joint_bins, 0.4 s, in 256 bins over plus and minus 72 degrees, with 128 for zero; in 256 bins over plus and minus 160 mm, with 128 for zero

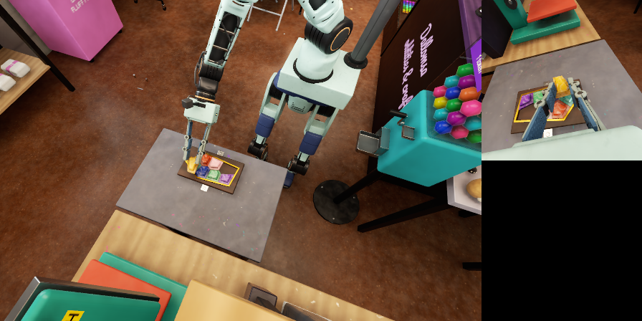R joints 30 38 -19 126 -68 -52 -153, 508 -250 84, 77 10 -63, 13 -99 0, 30. Torso joints 398. Base. Camera 757 26 745, -41 -17 -90, -42 91 2

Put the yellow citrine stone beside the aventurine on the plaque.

133 138 127 102 76 104 134 44 128 128 128 128
